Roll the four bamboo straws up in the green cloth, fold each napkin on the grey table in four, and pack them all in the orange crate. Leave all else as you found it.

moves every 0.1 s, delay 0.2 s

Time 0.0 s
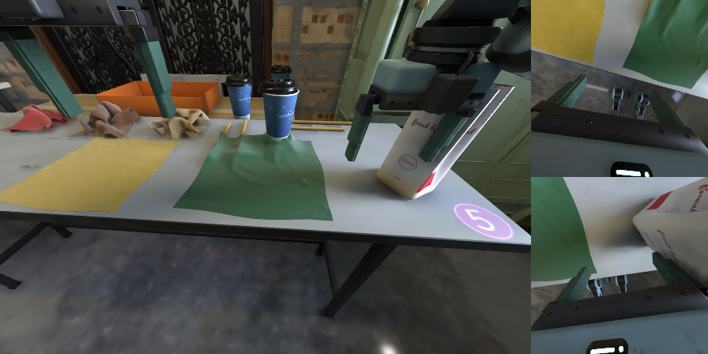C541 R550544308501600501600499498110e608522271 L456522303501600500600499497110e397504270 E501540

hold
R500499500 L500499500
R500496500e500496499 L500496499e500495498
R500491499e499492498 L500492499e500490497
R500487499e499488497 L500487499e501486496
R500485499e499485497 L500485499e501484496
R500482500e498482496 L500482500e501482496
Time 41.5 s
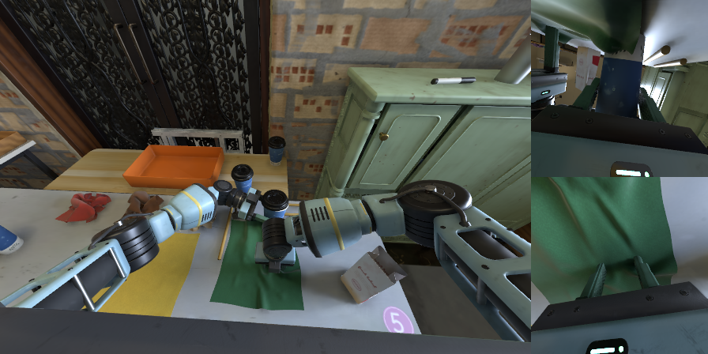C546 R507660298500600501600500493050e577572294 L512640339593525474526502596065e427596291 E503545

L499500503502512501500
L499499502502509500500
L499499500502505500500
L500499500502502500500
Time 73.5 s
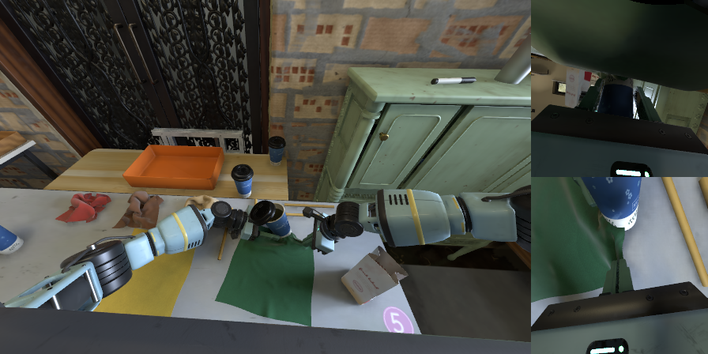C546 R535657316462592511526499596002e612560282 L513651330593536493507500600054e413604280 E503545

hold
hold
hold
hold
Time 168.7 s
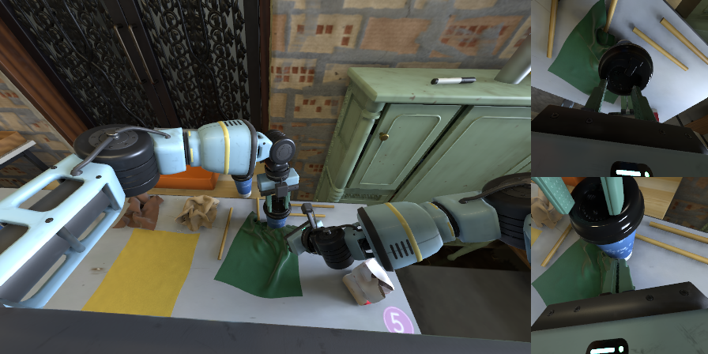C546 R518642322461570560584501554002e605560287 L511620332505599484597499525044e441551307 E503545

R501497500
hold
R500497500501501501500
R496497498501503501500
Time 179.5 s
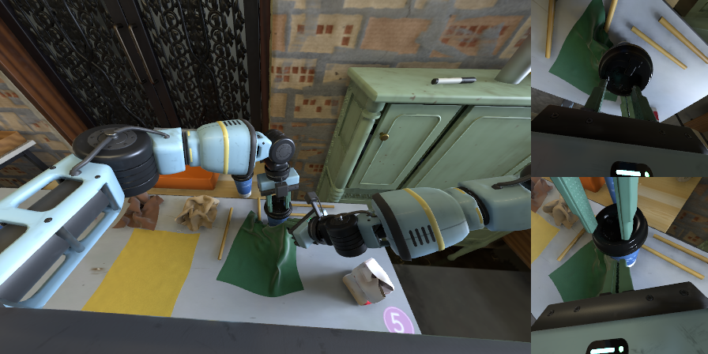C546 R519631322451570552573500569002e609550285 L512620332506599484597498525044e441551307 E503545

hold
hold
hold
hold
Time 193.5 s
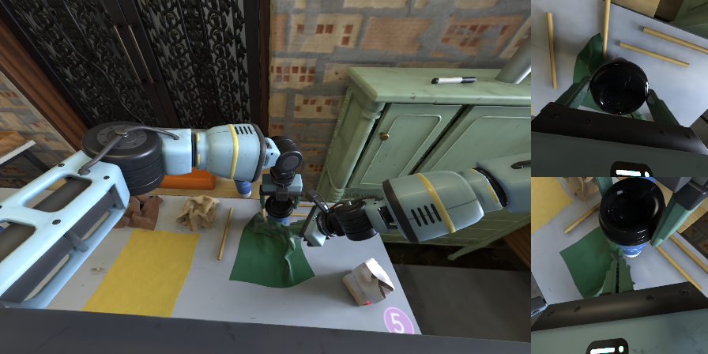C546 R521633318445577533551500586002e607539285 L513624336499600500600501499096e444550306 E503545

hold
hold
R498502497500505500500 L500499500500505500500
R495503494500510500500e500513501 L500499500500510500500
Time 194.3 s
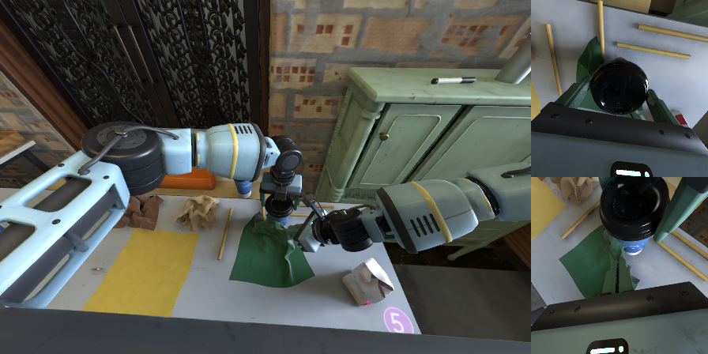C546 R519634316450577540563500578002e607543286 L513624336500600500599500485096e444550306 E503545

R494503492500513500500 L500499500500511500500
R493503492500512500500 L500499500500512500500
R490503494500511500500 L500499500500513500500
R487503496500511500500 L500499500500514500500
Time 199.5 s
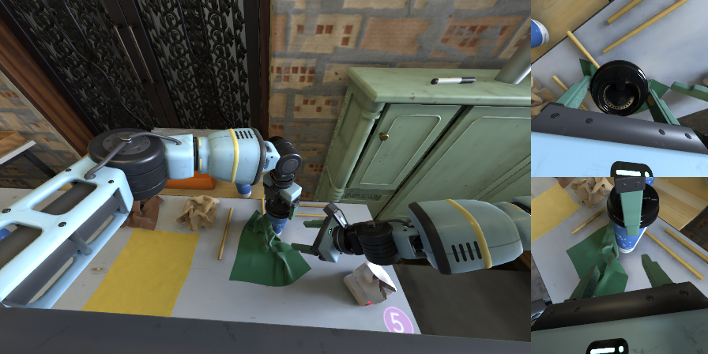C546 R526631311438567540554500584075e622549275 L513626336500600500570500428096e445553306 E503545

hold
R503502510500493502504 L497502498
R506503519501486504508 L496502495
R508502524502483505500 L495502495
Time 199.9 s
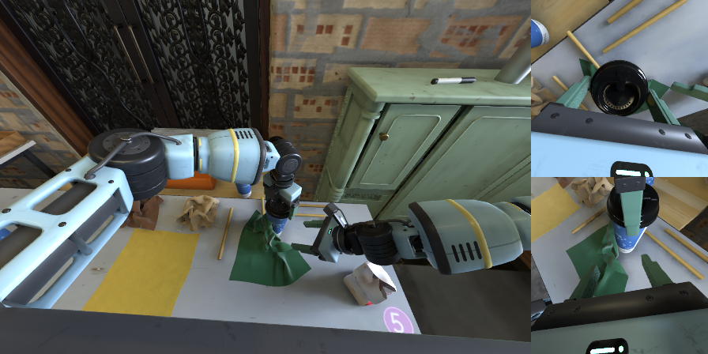C546 R526631311438567540554500584075e622549275 L513626336500600500570500428096e445553306 E503545

R509502523502482505512 L495502495
R509502523502482504500 L495502495
R509502522501483504512 L495501495
R508502522501483505500 L495501495e494496500
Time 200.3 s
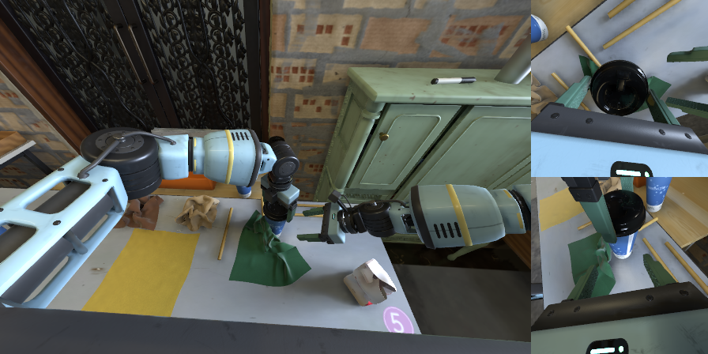C546 R530633321424561523530501596086e620548276 L511627334500600500570500428096e442552306 E503545

R506503520501483505500 L496501495500500500500e495496500
R495507513501483505500 L498500497e497498500
R483510507500484506500 Le500499500
R477513503499485507500
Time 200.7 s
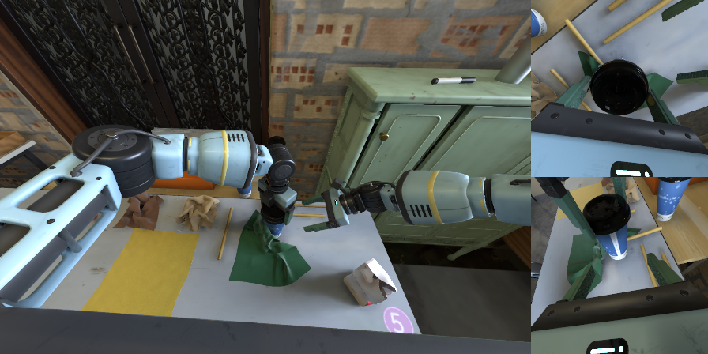C546 R533634330417556503504500600092e614552281 L509627332500600500570500429096e439551307 E503545

R477512503499485507500
R477513503499485507500
R478512503499486507500
R486507501500492504500
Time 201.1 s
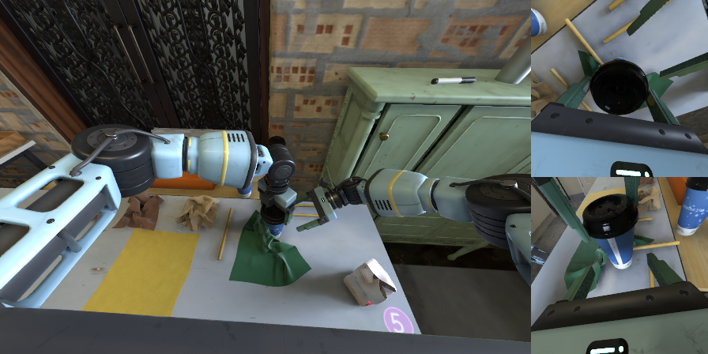C546 R525639332414548485483501599092e601563288 L509627332500600500570500429096e439551306 E503545

hold
R501500500500500500500
hold
hold
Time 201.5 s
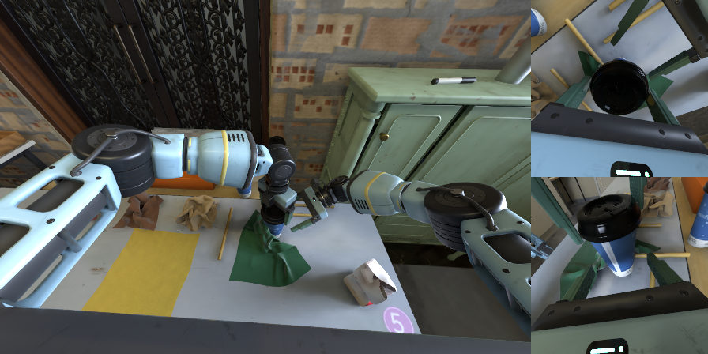C546 R519642333414542473470500595092e590571291 L509627332500600500570500429096e440551306 E503545

R494503498
R488506496
R485508495
R485508495500500500494
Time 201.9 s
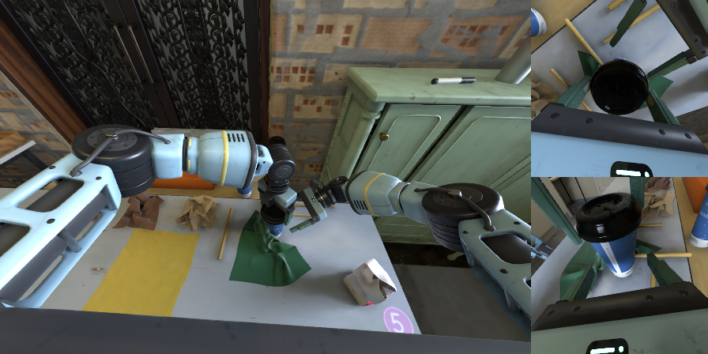C546 R517643332414542473470500595092e589571291 L509627332500600500570500429096e439551306 E503545

R485508495
R485507495
R486507495
R486507496
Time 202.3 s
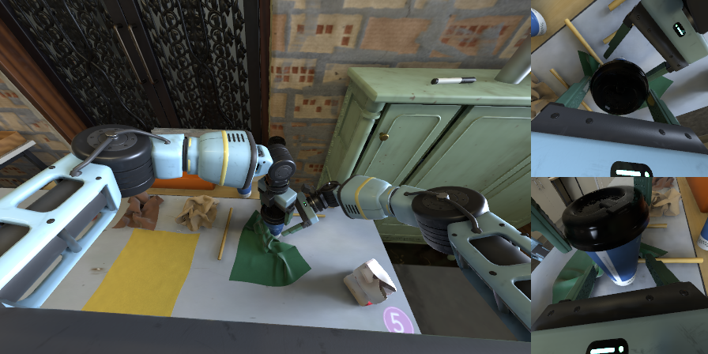C546 R511646330414542473470500595086e586574291 L509627332500600500570500429096e440551306 E503545

R491505497
hold
hold
hold
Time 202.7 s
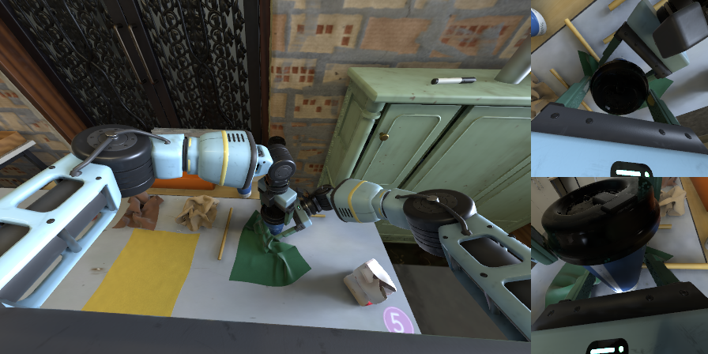C546 R506648328414542473470500595086e583576291 L509627332500600500570500429096e440551306 E503545

R500500500500500500497
hold
R500500500500500500497
hold
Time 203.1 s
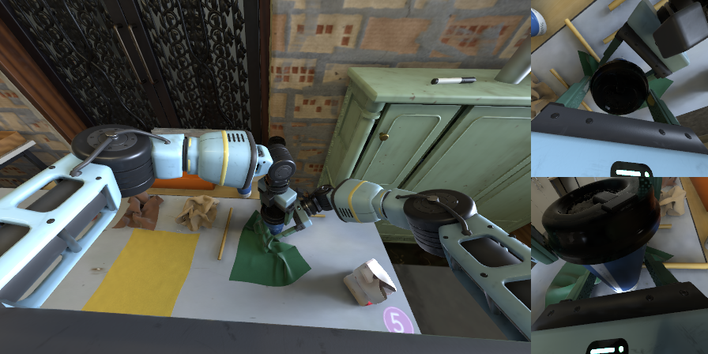C546 R506648328414542473470500595084e583576291 L509627332500600500570500429096e439551306 E503545

R500500500500500500497
hold
R500500500500500500497
hold
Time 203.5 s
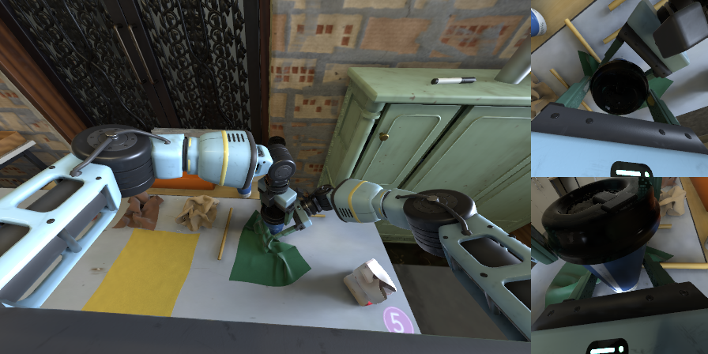C546 R506648328414542473470500595078e583576291 L509627332500600500570500429096e439551306 E503545

R500500500500500500497
hold
R500500500500500500497
hold
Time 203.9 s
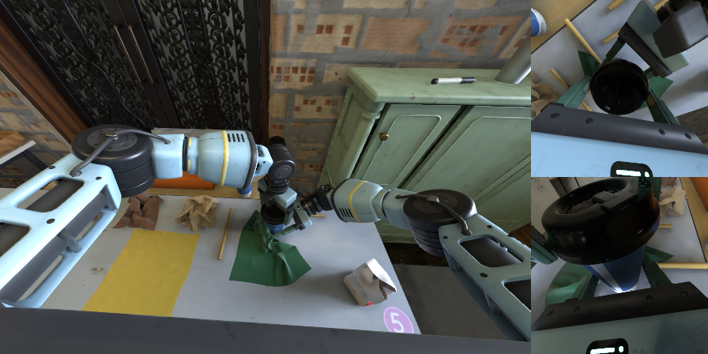C546 R506648328414542473470500595072e583576291 L509627332500600500570500429096e440551306 E503545

R500499500500500500497
hold
R500499500500500500497
hold
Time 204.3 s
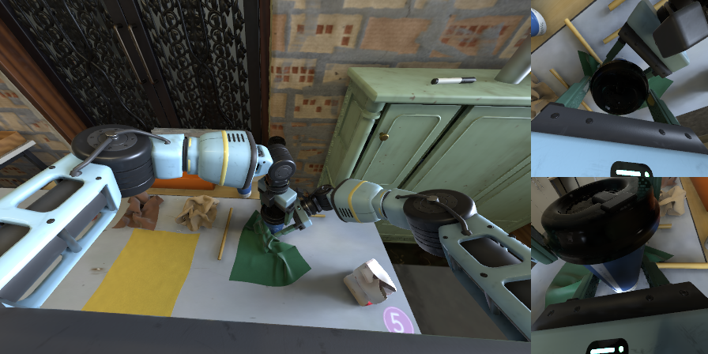C546 R506648328414542473470500595069e583576291 L509627332500600500570500429096e439551306 E503545

R500499500500500500497
hold
R500500500500500500497
hold
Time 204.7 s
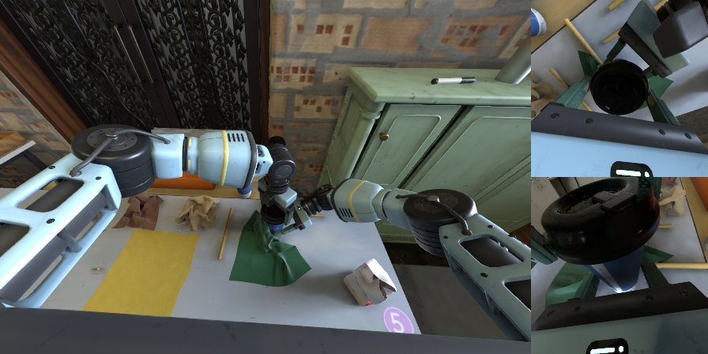C546 R506648328414542473470500595067e583576291 L509627332500600500570500429096e439551306 E503545

R500500500500500500497
L500499499501500501500
R500499500500500500497 L500498500502500502500
L500497500503500503500
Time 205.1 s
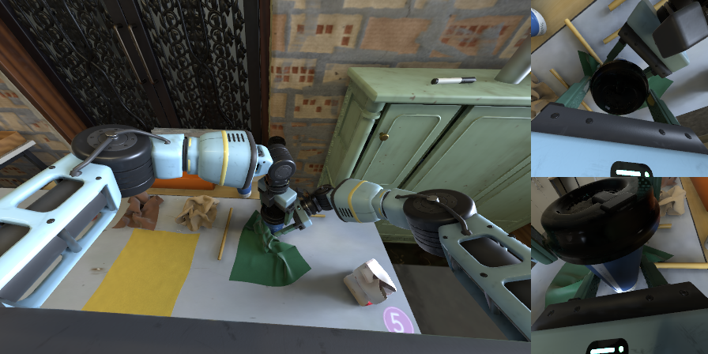C546 R506648328414542473470500595066e583576291 L509627332500600500570500429096e439551306 E503545

L499496500504500504500
R501501499499500500497
hold
R500499500500500500500
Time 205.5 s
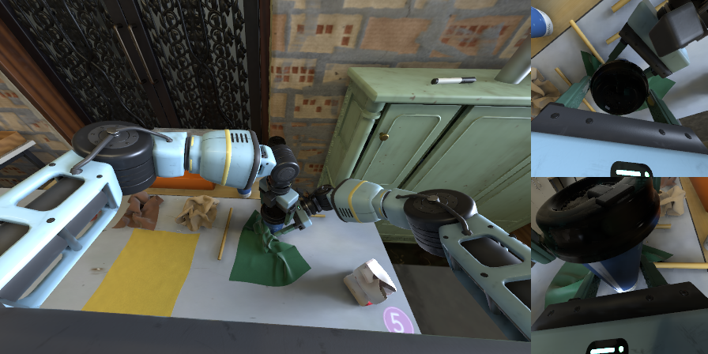C546 R506648329414542473470500595065e583576291 L509626332496600504570506429096e441549306 E503545

hold
hold
L500499500501500501500
R500499500500500501497 L500498500502500502500
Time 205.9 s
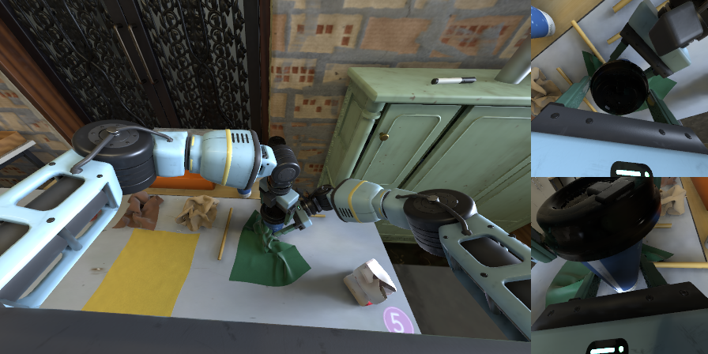C546 R506648328414543473470501595065e583576291 L509626332495600505570507429096e441549306 E503545

L501497500503500503500
R500499500500500500500 L500497500503500503500
L500497500
hold
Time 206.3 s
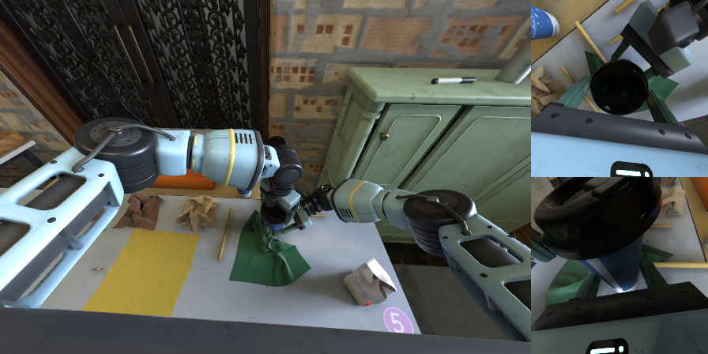C546 R506648328413542473470500595064e583576291 L509625332492599507570510429096e443548306 E503545

hold
L500499499
L500497499
L500496500
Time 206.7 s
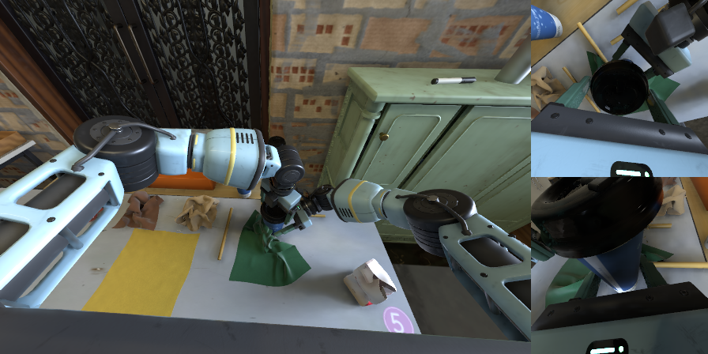C546 R506648328414543473470501595064e583576291 L509625332491599509569512429096e443547306 E503545

L500496500
hold
L500499500
hold
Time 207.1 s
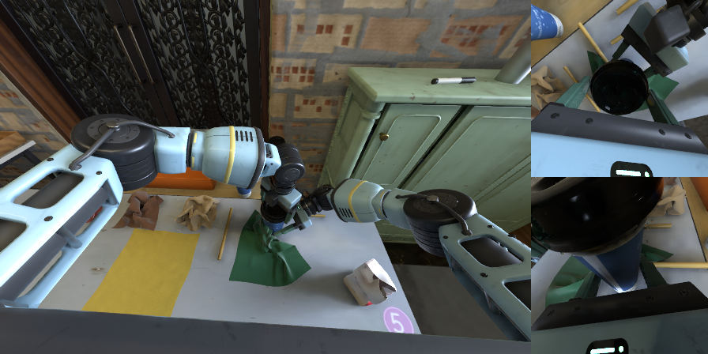C546 R506648329414543473470500595064e583576291 L509623332491599509569512429096e443547306 E503545

hold
L496491499498500498500
L492482498495500495500
L490478497494500494500
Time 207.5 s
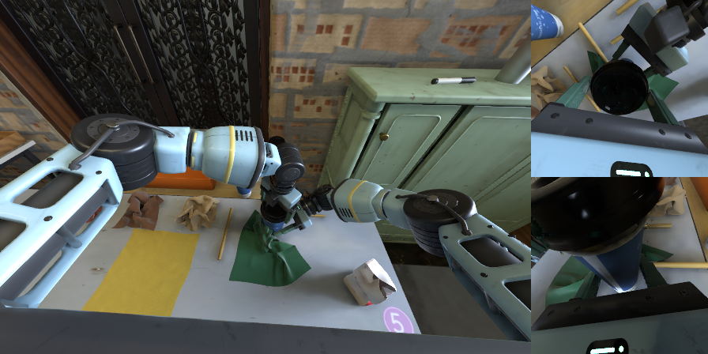C546 R506648328414542473470500595064e583576291 L509623332491599508569512429096e443546306 E503545

L489480495495500495500
L482489490497500497500e474492498
L473499483e469494497
L468504480499500500500e467498496
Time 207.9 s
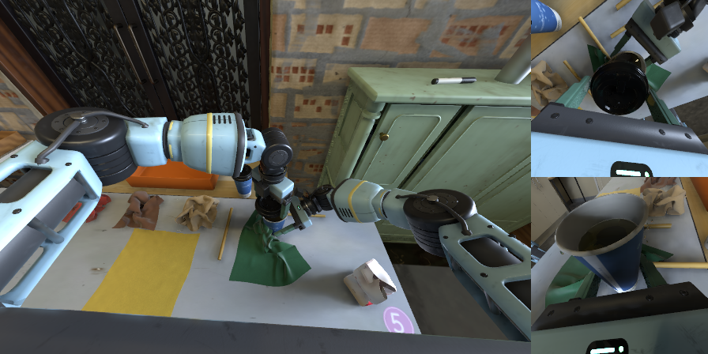C546 R506648328414543473470500595064e583576291 L505615330499600501570502429096e434544306 E503545

L468504479e467498494
L469504479e468497493
L469504480e468498491
L468505479e468500490
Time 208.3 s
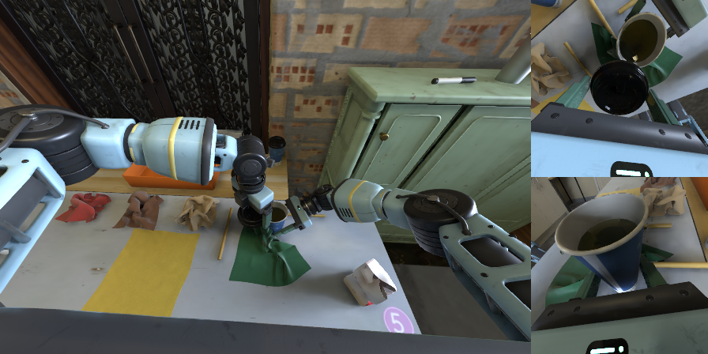C546 R506648329414543473470500595064e583576291 L491615322500600500570501429096e420542305 E503545

L469505480e467500488
L470517477499500500500e471507489
L471526476e474511489
L472532474e477516489
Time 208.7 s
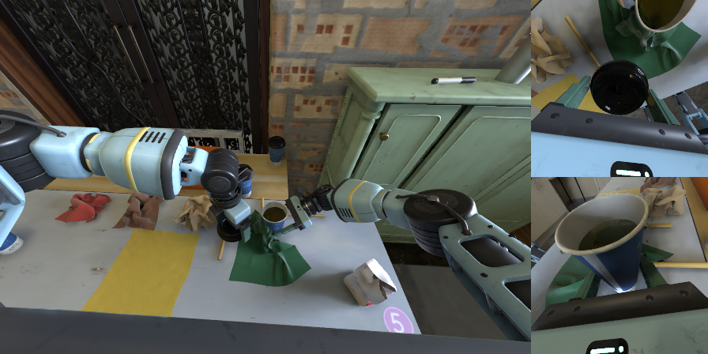C546 R506648328414542473470501595064e583576291 L477618313500600501570501429096e406542300 E503545

L472531474e476516487
L472531474e476516486
L472531474e477517485
L473531474e478517484
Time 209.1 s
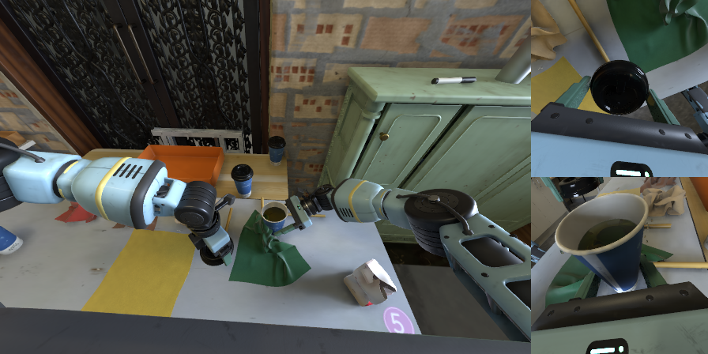C546 R506648328414542473470500595064e583576291 L464632302499600500570500429096e395547295 E503545

L474531476e480517483
L483528484500500499500e489515489
L492525493
L497524497
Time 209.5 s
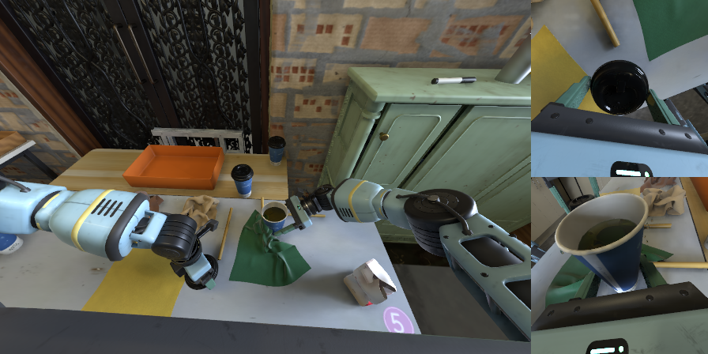C546 R506648329414543473470500595064e583576291 L453646292499600500570501429096e385555288 E503545

L498522497
L498516498
L499508500
L500505500
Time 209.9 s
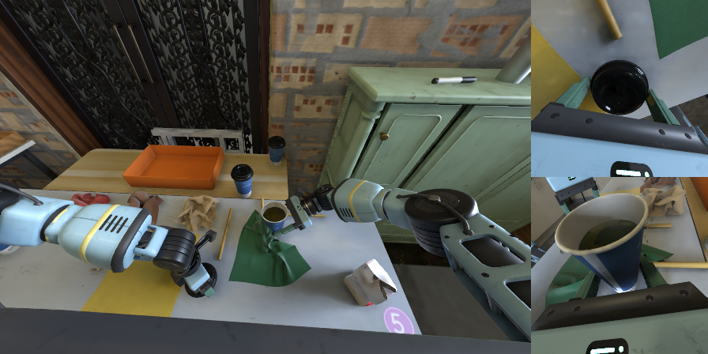C546 R506648328414543473470500595064e583576291 L451656290500600500570500429096e385561287 E503545

L500504500
L500502500
hold
hold
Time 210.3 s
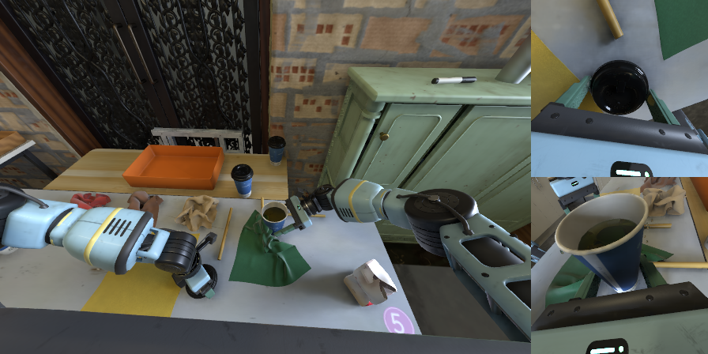C546 R506648328414543473470500595064e583576291 L451658290500600500570500429096e385563287 E503545

L500501500500500500514
hold
hold
hold
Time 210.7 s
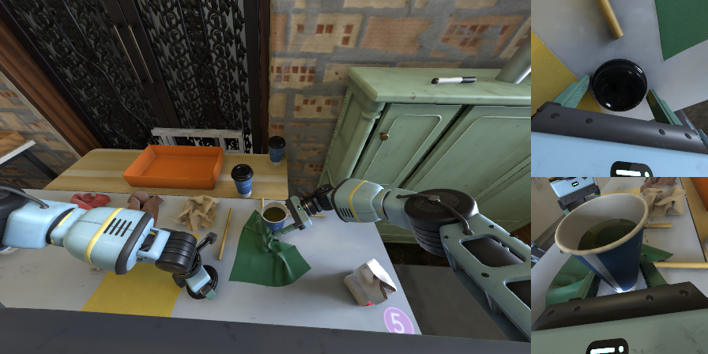C546 R506648328414543473470500595064e583576291 L451658291500600500570500429108e385563287 E503545

hold
hold
L500489500
L500478500
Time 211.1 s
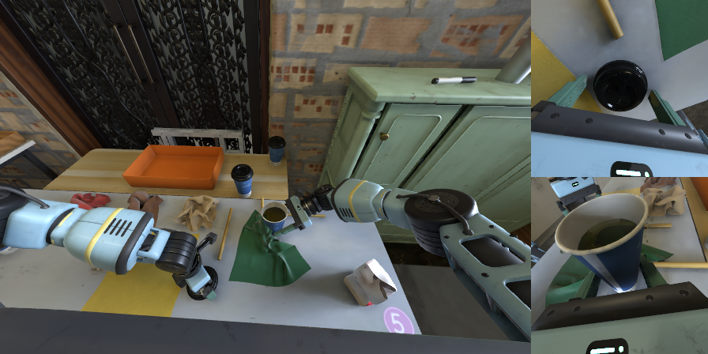C546 R506648328414543473470500595064e583576291 L451658291500600500570500429110e385563287 E503545

L500474500e496483499
L502475501500501500490
L510476512503505496500
L518478523505510493483
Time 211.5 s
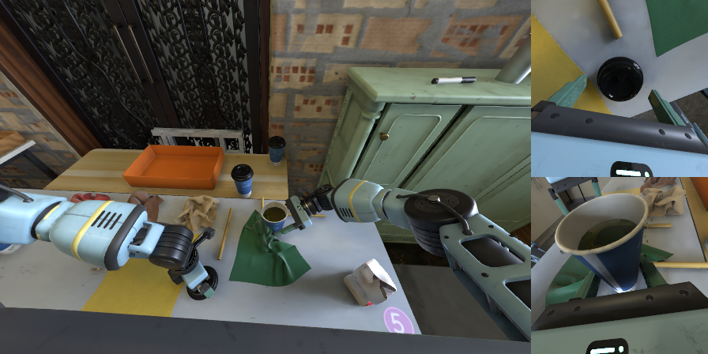C546 R506648328414543473470500595064e583576291 L451649291500600500570500428110e384559287 E503545

L522478529506513491500
L523478530507513491490
L523478529507513490500
L524479528507513490493e504488504
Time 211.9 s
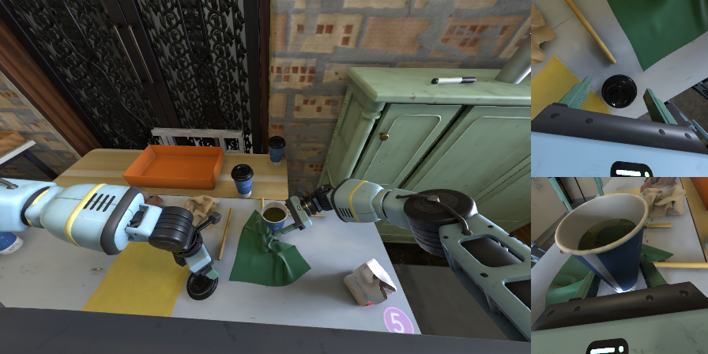C546 R506648328414542473470501595064e583576291 L459639301511599507558499419083e384553287 E503545

L526486529506513490500
L529493530505514489493
L529497530504514489500
L529498529504513489494
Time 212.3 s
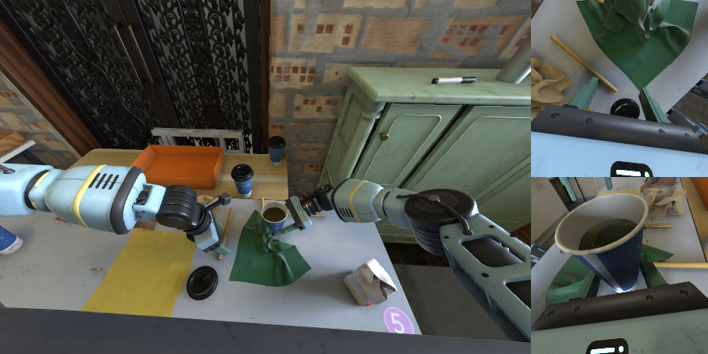C546 R506648328414543473470501595064e583576291 L470632313528595512541500409067e386549289 E503545

L529498529504513489500
L526498527504513489500
L517498517503508493500
hold
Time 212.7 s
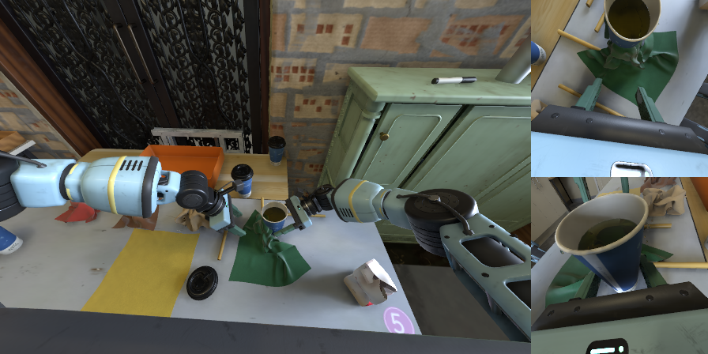C546 R506648328414543473470500595064e583576291 L483631325545589509521500402060e391552293 E503545

hold
L499500499500500500500
hold
hold
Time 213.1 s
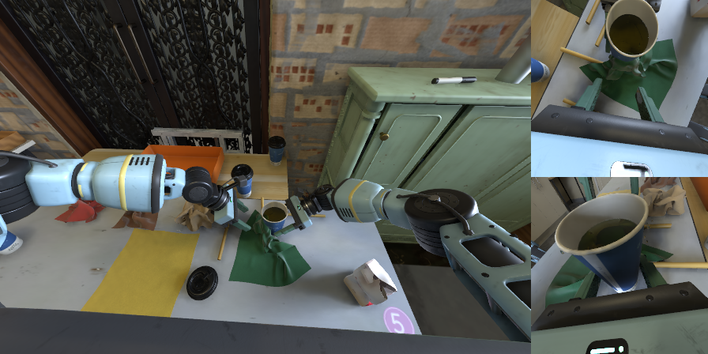C546 R506648328414543473470500595064e583576291 L486630328549587509517500401060e394554294 E503545

hold
L507509501
L514518502500500500506
L516521503e519510509
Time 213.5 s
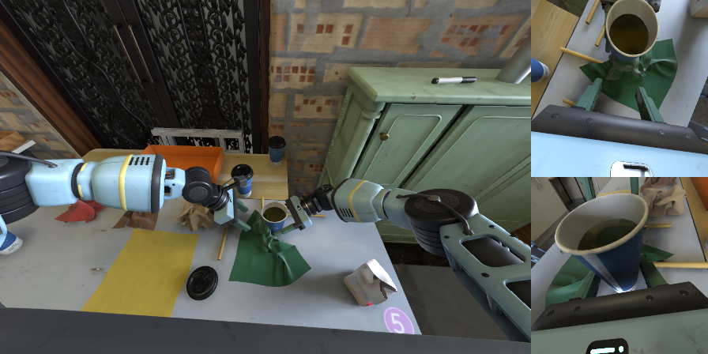C546 R506648328414543473470500595064e583576291 L486631328549587509516500401060e394554294 E503545

L516519503
L513516502
L509514500
L506512501
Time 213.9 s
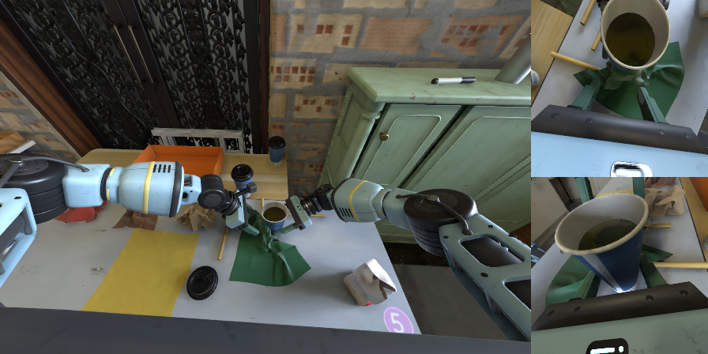C546 R506648329414543473470500595064e583576291 L492639330549587508516500401066e401558298 E503545

L506512501
L504507501
hold
hold
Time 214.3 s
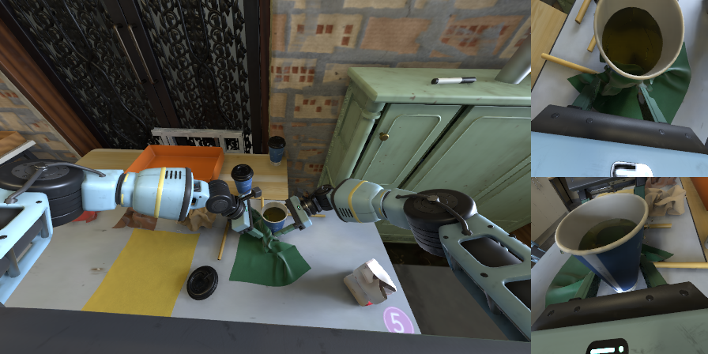C546 R506648328414543473470501595064e583576291 L496645330549587508516500401066e405562299 E503545

L500500500500500500490
L500500500
hold
hold
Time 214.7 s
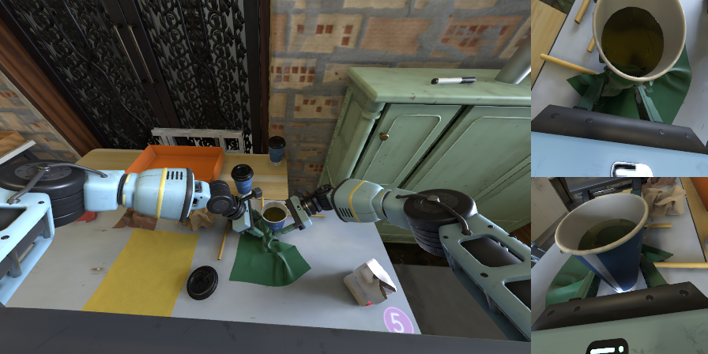C546 R506648328414543473470500595064e583576291 L496645330549587508516500401056e405563299 E503545

L500500500500500500491
hold
hold
L500499500500500500490
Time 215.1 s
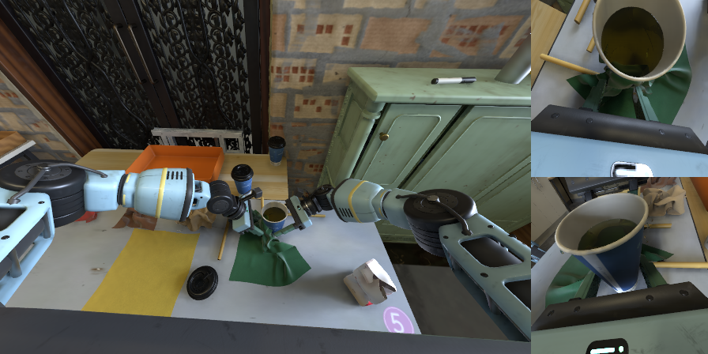C546 R506648328414543473470500595064e583576291 L496645330549587508516500401047e405563299 E503545

hold
hold
hold
L500500499500500500490
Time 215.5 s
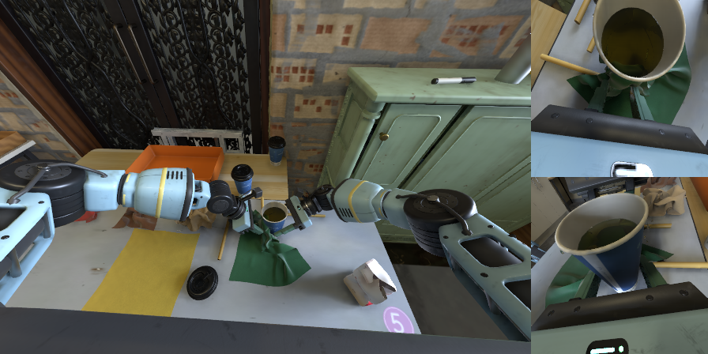C546 R506648328414543473470500595064e583576291 L496645330549587508516500401037e405563299 E503545

hold
hold
hold
L499500500500500500490
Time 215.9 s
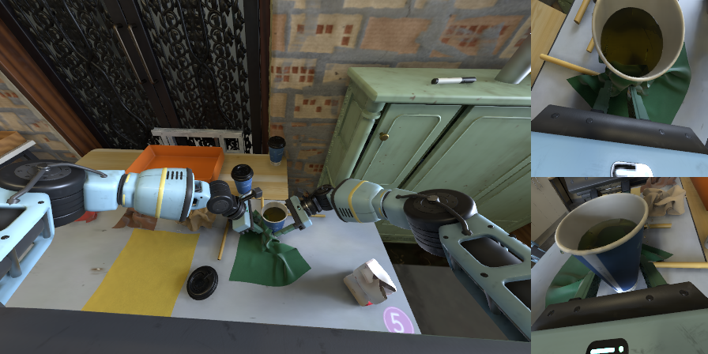C546 R506648328414543473470500595064e583576291 L496645330549587508516500401027e405563299 E503545

hold
L500500500
hold
L501500500500500500491
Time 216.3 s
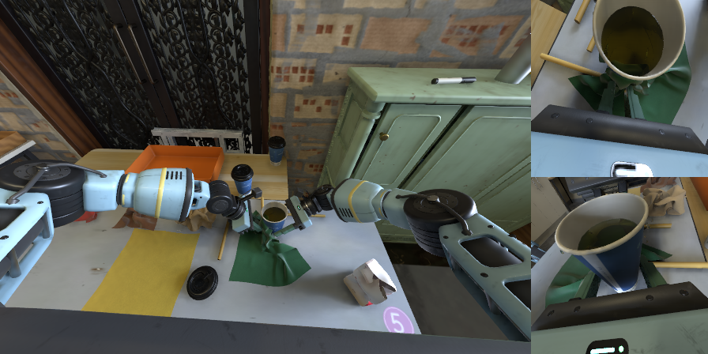C546 R506648328414543473470500595064e583576291 L496645330549587508516500401017e405563299 E503545

L500500500
L500500500500500500503
hold
L500500500500500500495
